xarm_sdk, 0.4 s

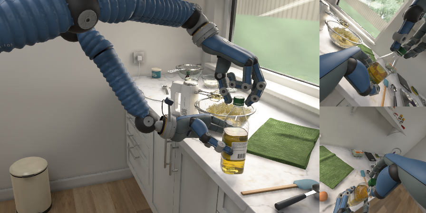R 966 -98 275, 9 -10 -99, 68 -72 14, 44, tips 26 40 198, 42 109 200, 11 110 200, -18 65 105. L 962 -94 104, 59 -74 -34, -78 -62 0, 78, tips 26 -23 197, 42 -126 200, 11 -128 200, -19 -69 90. Camera 377 -911 580, 33 88 -33, 94 -35 2
right.set_servo_cartesian([965.7, -97.8, 275.3, 172.1, 0.3, 43.0])
right.set_gripper_position(242)
right.move_thumb(26.2, 40.2, 197.8)
right.move_index(42.2, 109.4, 199.9)
right.move_middle(10.7, 110.2, 199.7)
right.move_ring(-18.4, 64.7, 105.4)
left.set_servo_cartesian([961.6, -94.1, 104.0, 179.3, -70.2, -50.9])
left.set_gripper_position(434)
left.move_thumb(25.8, -22.7, 197.4)
left.move_index(42.5, -125.9, 199.5)
left.move_middle(11.5, -128.1, 199.5)
left.move_ring(-18.5, -68.7, 89.9)

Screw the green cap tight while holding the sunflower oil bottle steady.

right.set_servo_cartesian([965.9, -98.9, 276.1, 171.8, 0.0, 55.2])
right.set_gripper_position(240)
right.move_thumb(25.9, 40.5, 197.8)
right.move_index(42.1, 109.5, 199.8)
right.move_middle(11.1, 110.6, 199.3)
right.move_ring(-18.5, 64.8, 106.0)
left.set_servo_cartesian([961.0, -94.2, 103.8, 179.9, -70.2, -51.4])
left.set_gripper_position(353)
left.move_thumb(25.0, -41.7, 194.8)
left.move_index(41.8, -116.1, 198.5)
left.move_middle(10.9, -119.7, 197.4)
left.move_ring(-18.5, -68.7, 89.8)
